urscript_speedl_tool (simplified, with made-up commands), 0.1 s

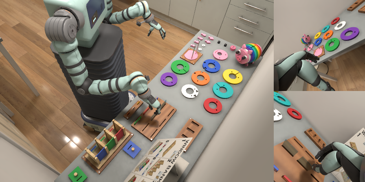R 63 919 517, -1 100 0, 77 1 -64, 16, tips 12 25 104, 18 53 105, 3 54 105. L 100 884 1043, 0 100 0, -96 0 28, 81, tips 13 10 103, 18 -89 104, 3 -90 105. Base. Camera 1023, -2 82 57, 100 3 0

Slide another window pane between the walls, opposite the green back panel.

right: speedl(in_tool([0.014, 0.006, 0.138, 0.00, 0.00, 0.00]), a=5)
right: rq_move(205)
right: set_thumb([0.000, 0.000, 0.000])
right: set_index([0.000, 0.000, 0.000])
right: set_middle([0.000, 0.000, 0.000])
left: speedl(in_tool([0.000, 0.000, 0.000, 0.00, 0.00, 0.00]), a=5)
left: rq_move(0)
left: set_thumb([0.000, 0.000, 0.000])
left: set_index([0.000, 0.000, 0.000])
left: set_middle([0.000, 0.000, 0.000])
set_base([0.000, 0.000, 0.00])
